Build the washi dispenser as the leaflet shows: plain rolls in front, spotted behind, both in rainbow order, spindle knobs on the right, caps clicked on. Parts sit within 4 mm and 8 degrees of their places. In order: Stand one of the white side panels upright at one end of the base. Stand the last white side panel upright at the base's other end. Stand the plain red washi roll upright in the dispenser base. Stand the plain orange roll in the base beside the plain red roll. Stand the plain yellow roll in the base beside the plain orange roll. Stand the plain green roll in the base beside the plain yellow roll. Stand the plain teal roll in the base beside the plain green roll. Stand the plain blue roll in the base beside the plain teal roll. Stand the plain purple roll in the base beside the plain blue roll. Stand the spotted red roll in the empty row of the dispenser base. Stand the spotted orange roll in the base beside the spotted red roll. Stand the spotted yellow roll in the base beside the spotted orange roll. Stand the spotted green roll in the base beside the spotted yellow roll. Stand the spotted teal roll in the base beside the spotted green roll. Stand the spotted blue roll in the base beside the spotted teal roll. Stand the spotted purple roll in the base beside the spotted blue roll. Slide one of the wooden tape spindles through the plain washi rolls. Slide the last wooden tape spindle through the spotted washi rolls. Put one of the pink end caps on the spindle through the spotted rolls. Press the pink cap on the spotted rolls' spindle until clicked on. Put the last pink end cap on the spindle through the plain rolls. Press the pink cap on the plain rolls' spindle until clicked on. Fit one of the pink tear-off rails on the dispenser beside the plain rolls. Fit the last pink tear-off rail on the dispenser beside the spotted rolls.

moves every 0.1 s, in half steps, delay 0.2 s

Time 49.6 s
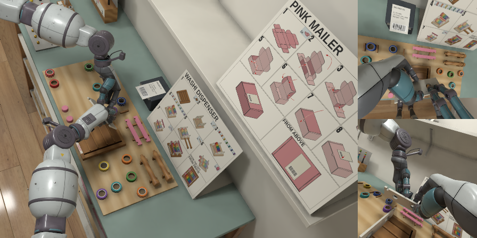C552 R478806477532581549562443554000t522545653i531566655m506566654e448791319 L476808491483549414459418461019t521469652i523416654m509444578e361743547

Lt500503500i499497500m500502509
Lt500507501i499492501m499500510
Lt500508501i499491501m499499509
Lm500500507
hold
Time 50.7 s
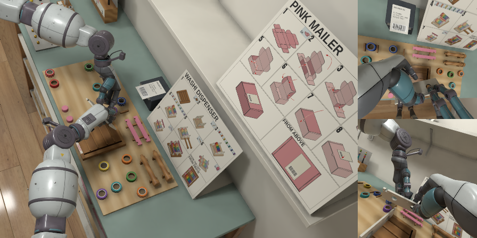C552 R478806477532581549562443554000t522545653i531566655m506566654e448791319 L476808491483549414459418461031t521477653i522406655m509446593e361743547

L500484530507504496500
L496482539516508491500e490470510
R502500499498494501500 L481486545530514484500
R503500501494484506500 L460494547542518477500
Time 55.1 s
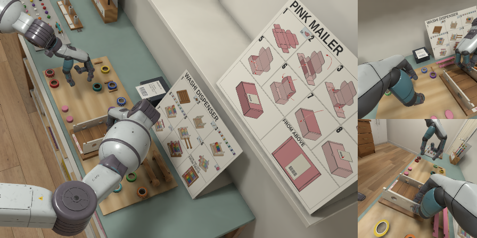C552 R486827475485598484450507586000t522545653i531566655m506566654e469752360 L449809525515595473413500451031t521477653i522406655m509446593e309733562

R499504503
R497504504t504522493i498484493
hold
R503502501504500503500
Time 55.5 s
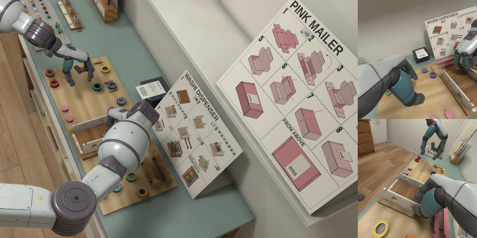C552 R486828475486598484450506587000t522545653i531566655m506566654e469753360 L448809525515595473413500451031t521477653i522406655m509446593e309733562

R508504498507500505500
R510504494510500506500e498510488
R510504494511502508500e498510485
R508502493513502507500
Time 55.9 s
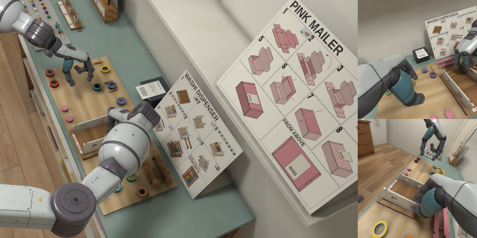C552 R486828475484598488450503587000t522546653i530566655m506566654e469754360 L448809525515595473413500451031t521477653i522406655m509446593e309733562

R504508491512500505500
R501506493509500500500
R497504495505500497500
R496502497504500495500
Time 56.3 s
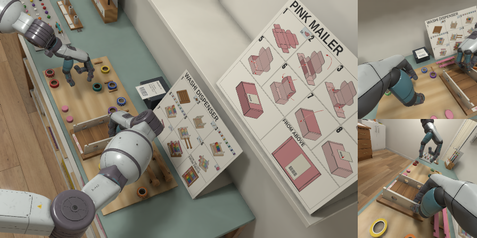C552 R488829474480598496451494587000t522546653i530566655m506566654e468757356 L448809525515595473413500451031t521477653i522406655m509446593e309734562

R496504497504500495500
R496504497503500496500
R496504497501500497500
hold
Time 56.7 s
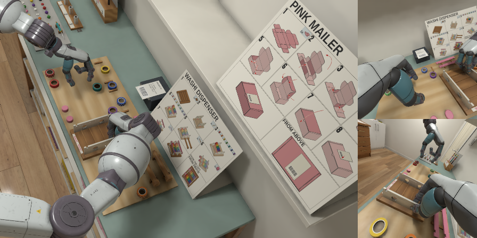C552 R487830474483599499450492586000t522546653i530566655m506566654e468758353 L448809525515595473413500451031t521477653i522406655m509446593e309734562

hold
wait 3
R499502498t501511496i499492497m501496498 L500500500506502503500t500498500i500503500
R499500498t501500500i500499500m500499500 L495502503516504509500t501493499i501507499m500500498
Rt500499500i500501500m500501500 L483508507532508517500t500498500i500503500m500500499
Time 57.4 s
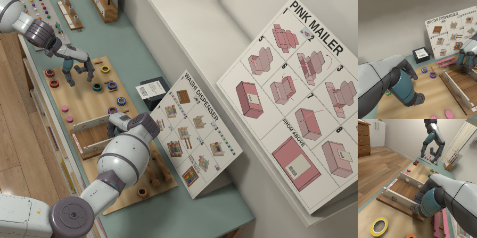C552 R487830473484599499450493587000t522546653i530566655m506566654e468758352 L448809525515595473413500451031t521477653i522406655m509446593e309734562

L470518512544512521500t500501500i500499500m500500501
Rt500500499i500501500m500501500 L452530520553514526500m500500501e521488500
Ri500501500m500501500 L436538529557514525500e513490499
Rt500496500i500505500m500506500 L422546536560516526500e502500499
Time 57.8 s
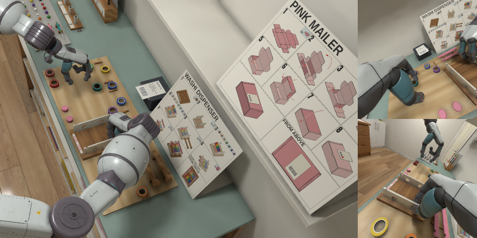C552 R487830473484599499450493587004t522543653i530568655m506568655e468758352 L445811528505600492410501456026t522474653i522410655m509446592e312733562

R499498503t500491500i500512499m500511499 L417554539562516525500e497514499
R499490503t500489501i500513500m500512500 L420558537563514522500e504516500
R500478500500502500500t500494500i500508500 L428558531562514521500
R504454495500508500500t500499500 L448552522558514518500
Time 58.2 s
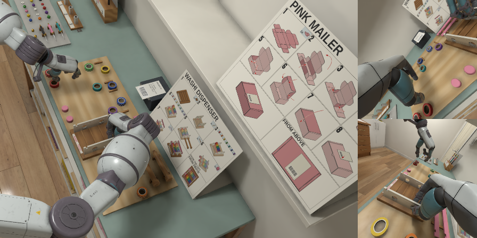C552 R487830473484599499450493587013t522540653i530573655m506573654e468758352 L429820536489594534406501467029t521476653i522408655m509446593e313732562

R510436485498516501500e509464463 L464548513550512516500
R520432462497530504500t499501500e509456433 L480538504535508510500
R530438438497542506500e505456406 L489526501521504504500
R541440413497546506500e498456389 L495514498508502502500
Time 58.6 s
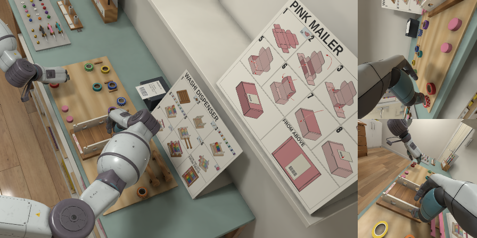C552 R487821472484599499455493589026t522534653i530581655m506581655e469754348 L418830543484571568403501476029t521476653i522408655m509446593e317738561

R548438400497546506500e491456384
R551432394498542505500e484454385
R550438392497536506500e480460394 L499502498
R553436393497534506500e477460401
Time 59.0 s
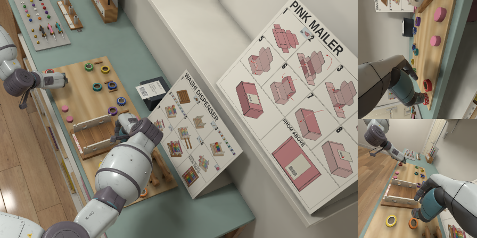C552 R495808456480598502485495599026t521535653i530581655m506581655e469744326 L416832544484564575402501478029t521476653i522408655m509446593e320740560

R554434395498534505500e472464408
R551434394498534505500e467466411
R550434392498534505500e465462416
R550438392499538507500e465464421
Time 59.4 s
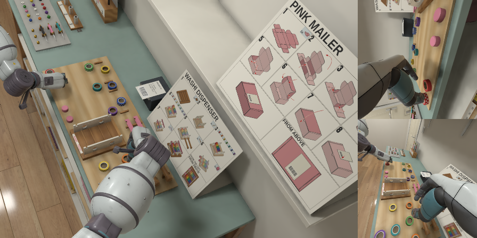C552 R506795434477597506512496599026t521535653i530581655m506581655e465736305 L416833543484565575402500478029t521476653i522408655m509446593e320741561

R552436396499540507500e459468422
R546444406499544507500e459472429
R538450420501546506500e462472439
R523472446501538506500
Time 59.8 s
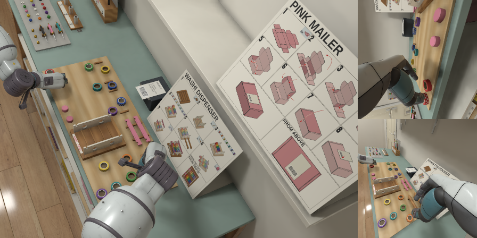C552 R517781412475596512538498592026t521535653i530581655m506581655e457729288 L416833543484565574402500478029t521476653i522408655m509446593e320741561

R514482472500526504500
R504494491499512503500
R503500498
hold
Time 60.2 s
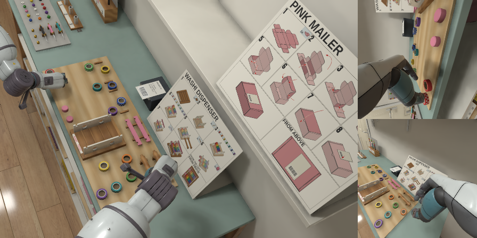C552 R522774400475595520561499579026t521535653i530581655m506581655e450725278 L416833543484565575402501478029t521476653i522408655m509446593e320740561

hold
hold
L500508500
L501520502500498500500
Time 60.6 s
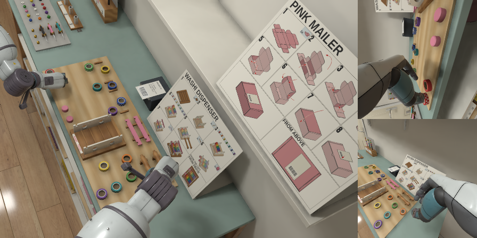C552 R523774400475595520563500578026t521535653i530581655m506581655e450725278 L416833543484565575402500478029t521476653i522408655m509446593e321740561

L501532502
L501536502
L499530503503500501500e514510497
L498518501
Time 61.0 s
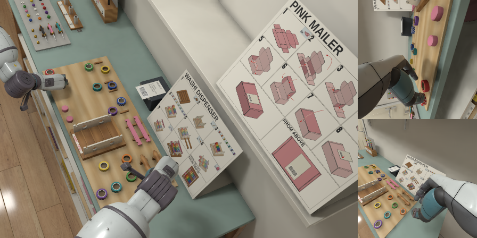C552 R523774400475595520563500578026t521535653i530581655m506581655e450725278 L416836544483565574403500477029t521476653i522408655m509446593e322742560

L499508498500500500500
hold
hold
L501502502
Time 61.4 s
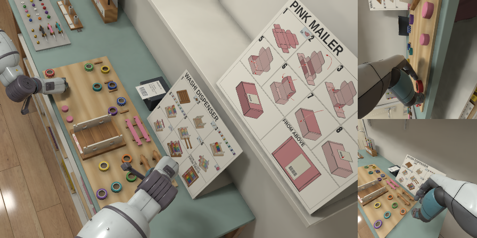C552 R523774400475595520563500578026t521535653i530581655m506581655e450725278 L416841544483564575403500477029t521476653i522408655m509446593e324744559

hold
L500500500
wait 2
Lt500498500i500502500
Lt500495500i500505500
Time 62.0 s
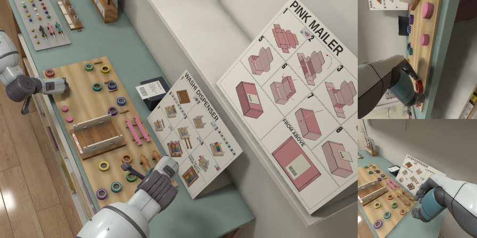C552 R523774400475595520563500578026t521535653i530581655m506581655e450725278 L416841544483564575403500477029t521476653i522408655m509446593e324744559

Lt500495500
Lt500495500i500505500
Lt500496500i501505500
Lt500501500i500501500
Lt500496499i501506499m500500499
Lt500490498i501511498m500501496
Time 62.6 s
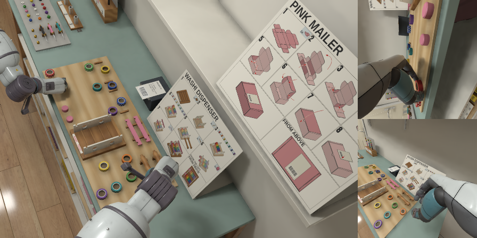C552 R523774400475595520563500578026t521535653i530581655m506581655e450725278 L416841544483564575403500477021t522471653i522413655m509446593e324744559

L500500500t501486497i502514497
L500494500m500500496
L502482499497500499500m500500496
L506460494486498496500t501492499i501508499m500500496
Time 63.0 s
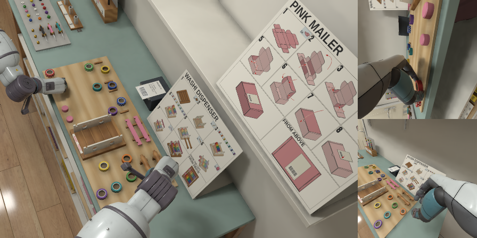C552 R523774400475595520563500578026t521535653i530581655m506581655e450725278 L416841544483564575403500477019t521470653i523415655m509446589e324744559

L512440484474494494500t501494499i501506499m500500496
L526430465457492489500t501493499i501507499m500500496e466458509
L541434445446490484500m500500496e474462507
L558442427442490482500e495474503
